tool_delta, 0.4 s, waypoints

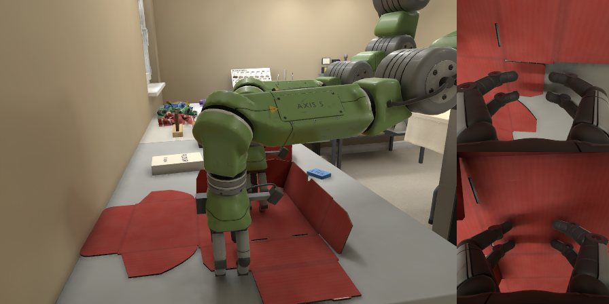R 42 334 704, -1 100 0, 13 0 -99, 63, tips 18 -40 142, 18 39 141, -18 39 141, -18 -40 141. L -16 329 481, -4 98 21, 12 22 -97, 44, tips 18 30 131, 18 -30 130, -18 -30 130, -18 29 130. Base. Camera 346, -1 28 96, 100 4 0

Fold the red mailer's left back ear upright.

R503499524500501500505t500503501i500508503m500508502r500503502 L499495518500502499500t500500500i500500500m500500500r500500500 B500500500
